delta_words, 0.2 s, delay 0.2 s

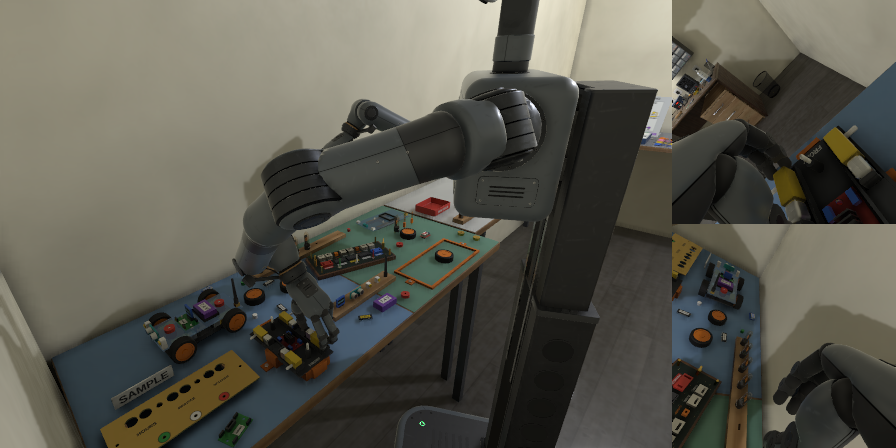R -14 363 1169, 1 100 0, -96 1 -27, 27, tips 17 25 123, 25 69 125, 6 69 125, -13 40 67. L -69 574 648, 7 99 10, -71 -2 70, 56, tips 16 -10 124, 27 -83 125, 6 -83 125, -14 -43 57. Base. Camera 632, -1 42 91, 100 4 0

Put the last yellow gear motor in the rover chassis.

R right 0 close 1t500500500i500500500r500500500 L right 1 down 5 near 1 tipnear 1 tipleft 1 close 14t502476497i499511499m500513497r500501501 B500500500
